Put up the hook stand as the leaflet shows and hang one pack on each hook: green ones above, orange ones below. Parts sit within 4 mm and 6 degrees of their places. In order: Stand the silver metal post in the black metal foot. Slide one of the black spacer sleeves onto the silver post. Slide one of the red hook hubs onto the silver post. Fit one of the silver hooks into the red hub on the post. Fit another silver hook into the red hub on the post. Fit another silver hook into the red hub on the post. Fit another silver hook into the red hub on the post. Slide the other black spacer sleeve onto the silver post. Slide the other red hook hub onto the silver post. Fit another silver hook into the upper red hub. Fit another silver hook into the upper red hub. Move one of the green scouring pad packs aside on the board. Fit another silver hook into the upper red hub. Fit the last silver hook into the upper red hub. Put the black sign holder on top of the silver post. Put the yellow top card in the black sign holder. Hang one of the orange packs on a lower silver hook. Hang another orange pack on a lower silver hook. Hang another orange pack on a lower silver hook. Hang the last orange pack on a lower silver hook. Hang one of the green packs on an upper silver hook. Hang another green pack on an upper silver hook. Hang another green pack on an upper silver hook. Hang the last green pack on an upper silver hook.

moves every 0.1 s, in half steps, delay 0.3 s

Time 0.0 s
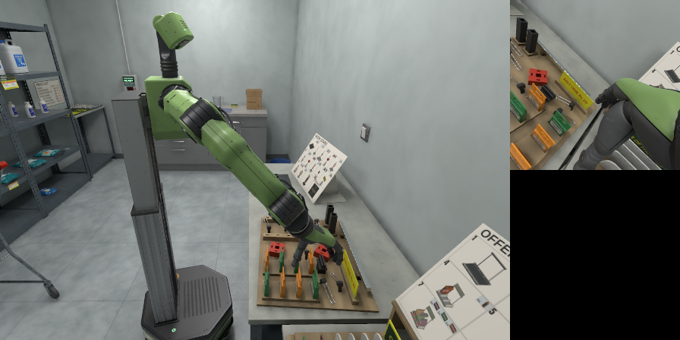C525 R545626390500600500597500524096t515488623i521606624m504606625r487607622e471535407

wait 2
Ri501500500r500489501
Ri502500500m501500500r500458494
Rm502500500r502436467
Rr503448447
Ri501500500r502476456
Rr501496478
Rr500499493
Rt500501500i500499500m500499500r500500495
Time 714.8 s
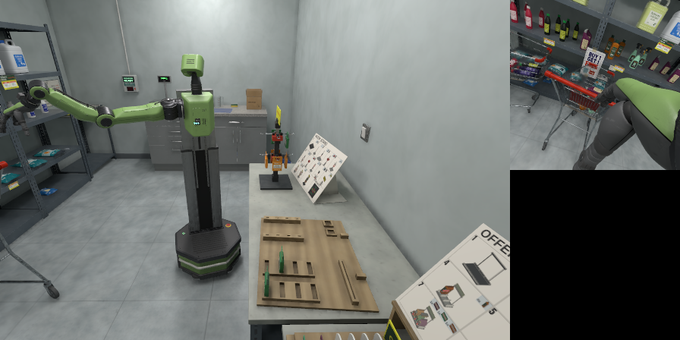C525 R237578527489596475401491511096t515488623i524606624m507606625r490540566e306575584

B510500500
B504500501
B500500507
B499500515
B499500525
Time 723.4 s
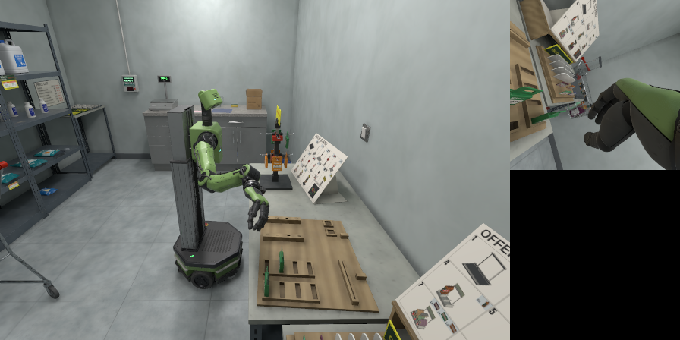C525 R503631433473570433559457431022t515529624i524566625m507565626r490540566e450636526

R532516511487480525500
R531516513487480525500
R532518514484478526500
R534518515484478526500
R531520516485480524500
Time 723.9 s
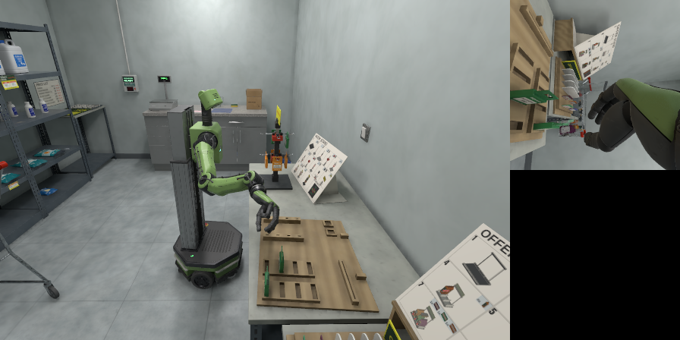C525 R511634436473554420580466450022t515528624i524566625m507565626r490540566e449640526

R530522517484480523500
R529522519482478524500
R530522520482478524500
R530524520484480523500
R529526522484480523500
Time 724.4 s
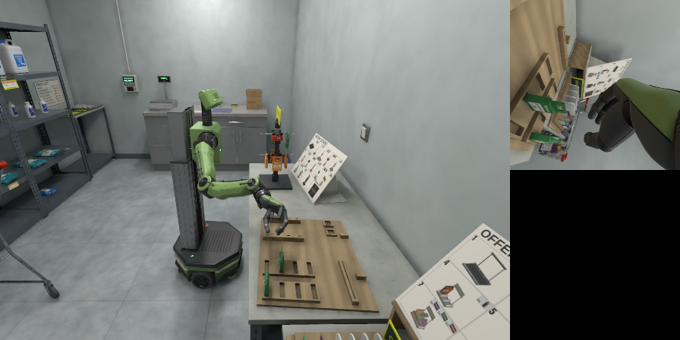C525 R520639439480534408594480472022t515528624i524566625m507565626r490540566e448644527

R523522519486484517500
R515516513491488511500
R509508508495494506500
hold
hold
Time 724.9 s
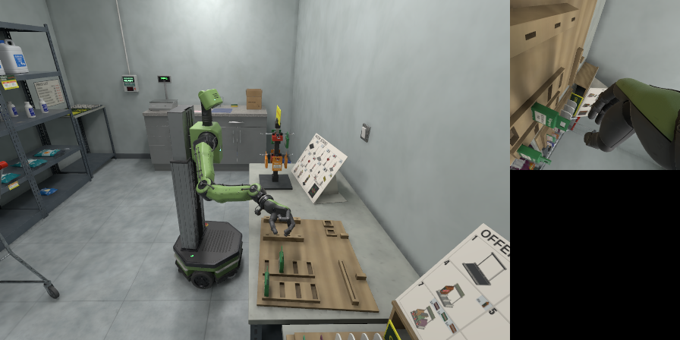C525 R528644444492518402600497491022t515528624i524566625m507565626r490540566e446648528

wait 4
R503500500
hold
hold
hold
R497508495
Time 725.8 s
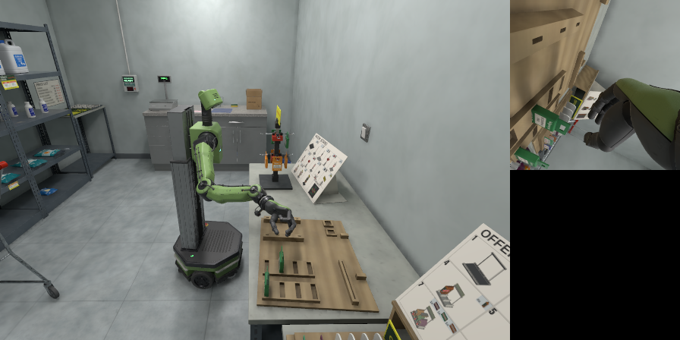C525 R529645445493517402600498493022t515528624i524566625m507565626r490540566e446649529

R497520487499498502500
R500530479
R501534474502498501500
R499530476
R500522479
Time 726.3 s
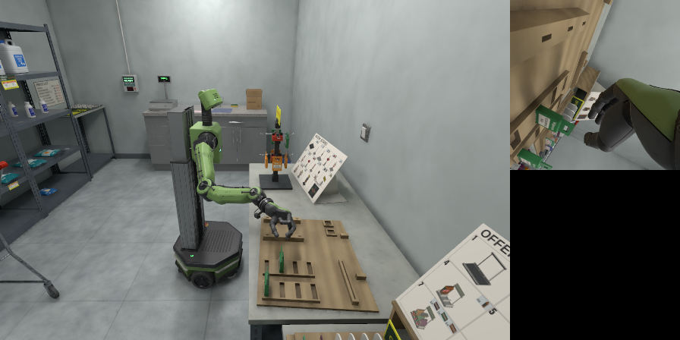C525 R528647443494516402600499494022t515528624i524566625m507565626r490540566e446650529

R500516484
R499514489
R498510490500500500500
R499510492
R501506496
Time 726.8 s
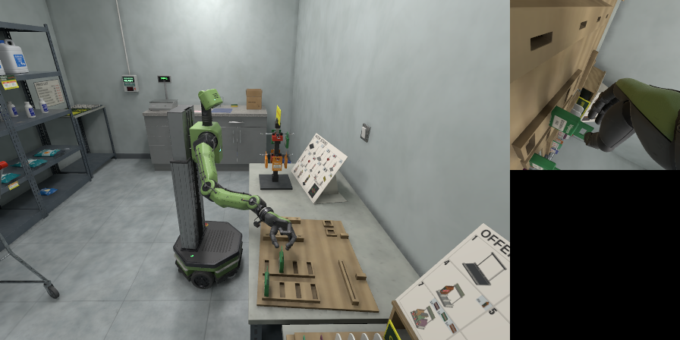C525 R529654437494517402600499494022t515528624i524566625m507565626r490540566e451651531

R501502498
hold
hold
Rt500503500i500496500m500495499
Rt500504500m500494499
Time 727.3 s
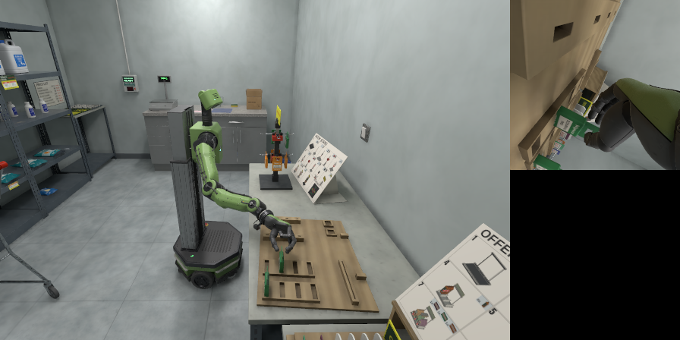C525 R528656435495517402600500494022t515528624i524566625m507565626r490540566e452651531

Ri500496500m500494500
Rt500503500i500495500m500496500
Rt500503500m500496500
Rt500503500i500495500m500495500
Rt499503500i500495500m500495500
Rt499503500i500495500m500495500
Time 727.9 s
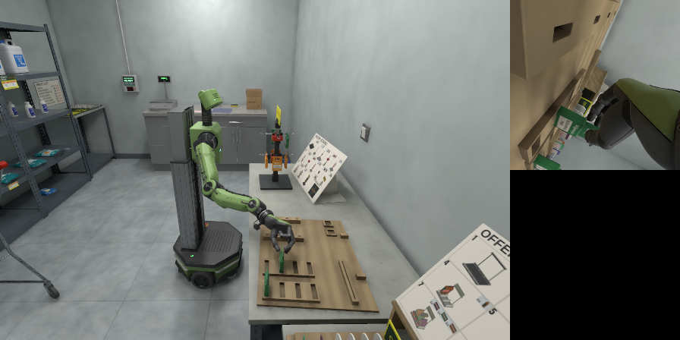C525 R528656435495517402600500494012t515533624i524560625m507558625r490540566e452651531

Rt500504500i500495500m500496500
Rt500504500
Rt500502499i499498499m499499499
Rt501507498i499496498m499497498r500500498
Rt501511496i498495498m499495497r500500497
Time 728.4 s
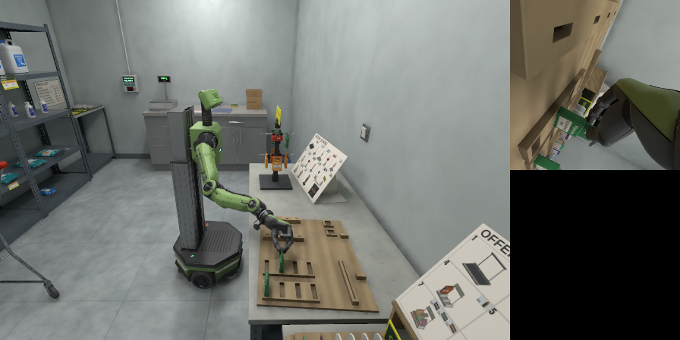C525 R528656435495517402600500494002t515536624i524554626m507552626r490540566e452651531

Rt501512496m500494497
Rt501509497i499497499r500500497
Ri500497499r500500497
hold
Rt500508497r500500497
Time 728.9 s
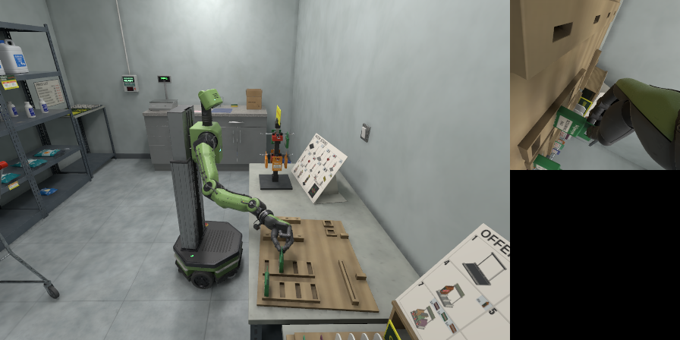C525 R528656435495517402600500494000t515538624i523552625m506551625r490540563e452651531

hold
R500498500
R500490500m499495498r500501498
R502476501498502499500
R502458501497502497500
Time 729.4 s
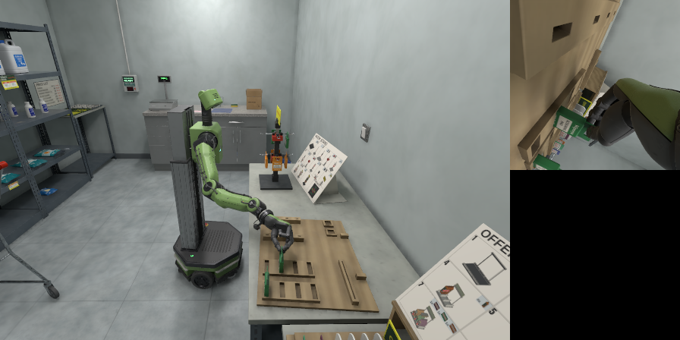C525 R528656435495517402600500494000t515538624i523552625m507551625r490540559e452651531

R502448501496504499500r500501499
R501452498
R500466500498504499500
R500482500r500501499
hold
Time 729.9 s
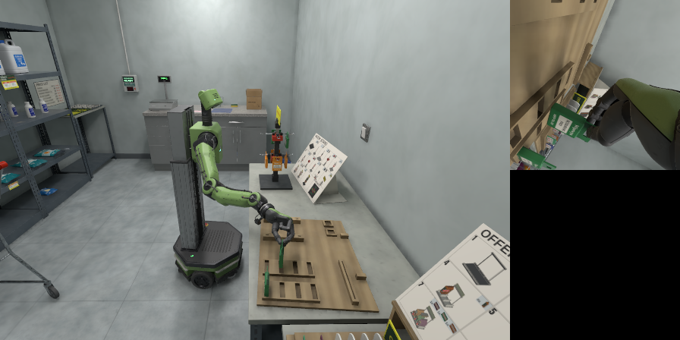C525 R529647435492515401600499492000t515538624i523552625m506551625r490542557e453649531

hold
hold
R500482500497500500500
R500462500497502500500
R502446501498504499500
R502442504498504499500
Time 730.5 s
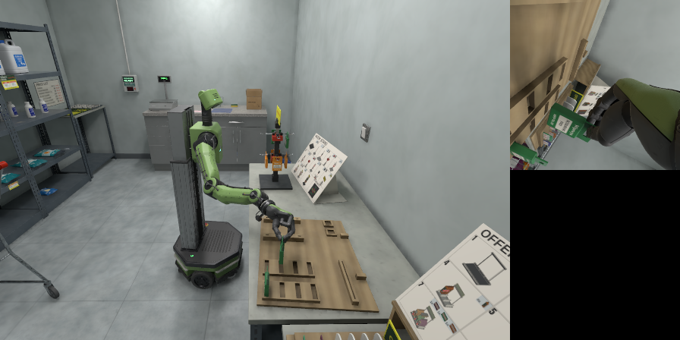C525 R529644435491515402600498491000t515538624i523552625m506551625r490543556e454648530

R500450503497504500500
R499464502
R498480499
hold
Rt499508497i500498499m499494497
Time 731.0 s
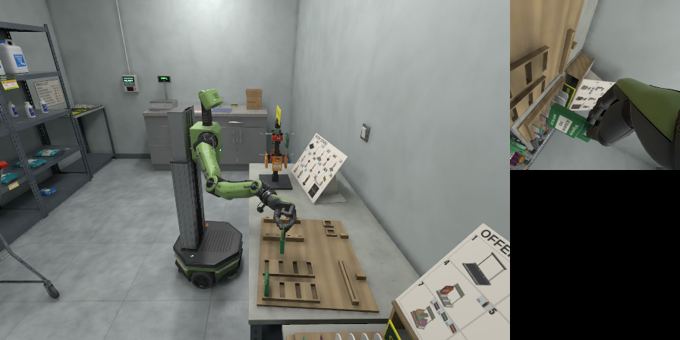C525 R529631436489513401599497488000t515538624i523552625m506551625r490543556e457644530

R499500502
hold
hold
R500510500e500510500
R500524500e500524500
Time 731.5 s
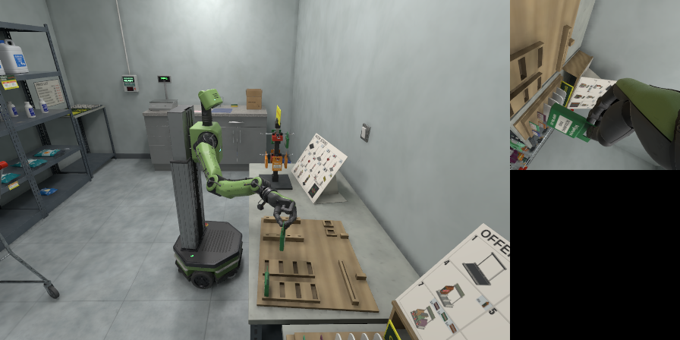C525 R529629435488513402599497488000t515538624i524551625m506551625r490543556e458643530

R500532500e502534501
R502528501e502530501
Re502516501
hold
R499498502
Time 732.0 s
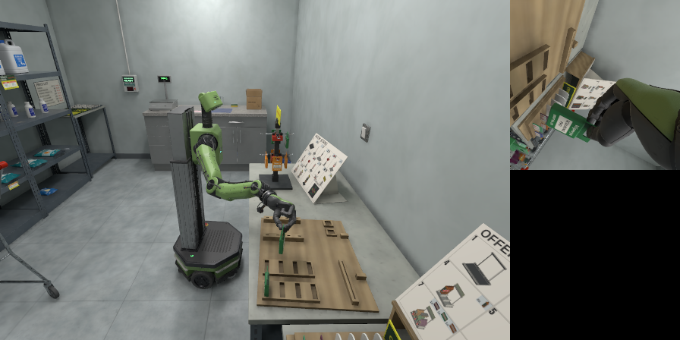C525 R529633435488513402599497488000t515538624i524551625m506551625r490543556e458648530

hold
hold
R497476500495498493500
R494450500489494485500
R493426505483490480500
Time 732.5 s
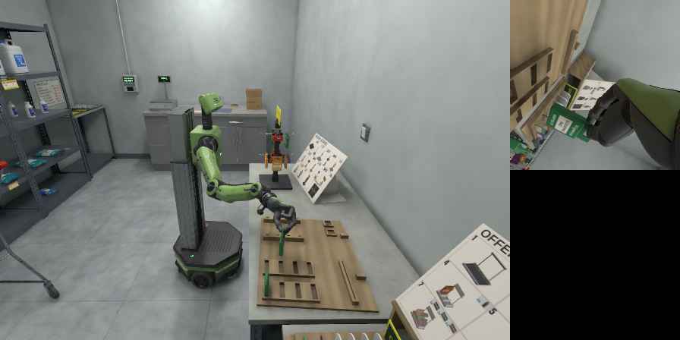C525 R529635436488513402599497488000t515538624i524551625m506551625r490543556e458650530

R495410512480484478500t498508498i499499500
R496406520478482476500
R498404527480480478500
R499406536480478480500
R502410544479476482500
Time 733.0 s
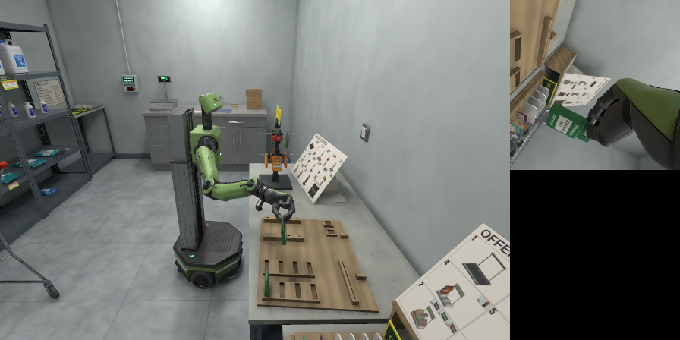C525 R528620437496502400598483496000t515538624i524552625m506551625r490543556e452647527

R506414549480474483500
R508416556482472485500
R510422563482470487500
R512428570482468490500
R514436577484468491500
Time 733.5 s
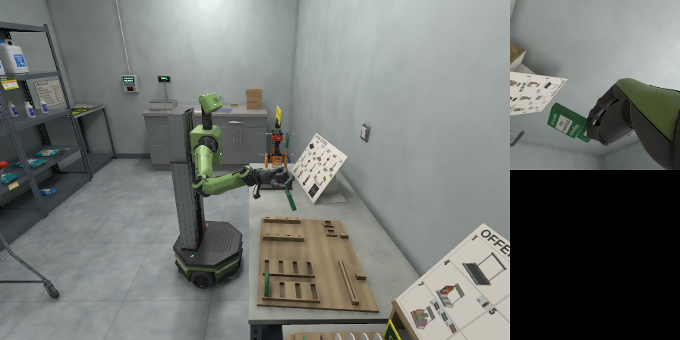C525 R529595447516483403592467521000t514538624i523552625m506551625r490543556e442640524

R514448574487470494500
R510470547491480498500
Rt499510497i500498499m500493496
R500498500t498508497m500494496
hold
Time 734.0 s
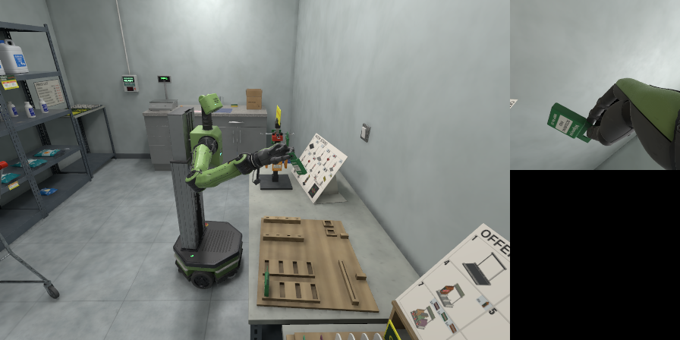C525 R533576466540467415578465551000t514538624i523552625m506551625r490543556e435632522

hold
hold
hold
hold
hold
